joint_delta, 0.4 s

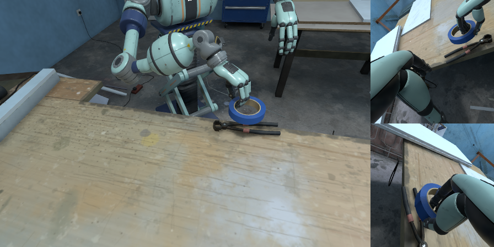R joints 61 34 -48 98 45 -76 30, 651 -144 889, 13 5 -99, 94 30 14, 12, tips 16 32 124, 20 61 125, 3 55 125, -12 58 121. L joints 93 41 -75 109 72 -77 43, 559 97 980, 0 -1 -100, -90 43 0, 96, tips 15 12 123, 21 -106 124, 4 -106 125, -12 -107 122. Torso joints 282. Camera 1057 -544 1324, -65 32 -69, 49 87 -6

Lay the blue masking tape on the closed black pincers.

R489440468460435515531488t499527489i500485495m501490495r500496498 Lt501500500i500501500m500500500r500501500
